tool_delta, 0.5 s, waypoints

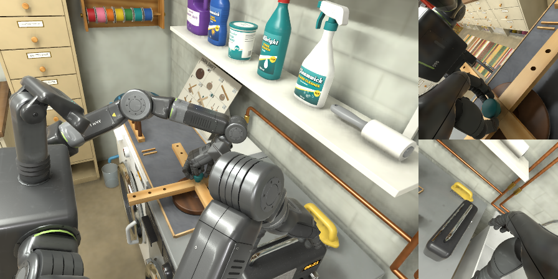R 150 429 309, 0 100 0, 90 0 44, 96, tips 15 -12 123, 21 106 124, 4 106 125, -13 107 122, -28 104 102. L 13 646 724, 0 100 1, 99 0 10, 33, tips 13 -22 124, 24 -69 125, 5 -70 126, -10 -43 56, -22 -41 51. Base. Camera 762, 4 57 82, 100 -8 0

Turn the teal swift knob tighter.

R500500500500500500500 L500498500501500380514t501505500i499492500m500492499r500502506l500502505 B500499500
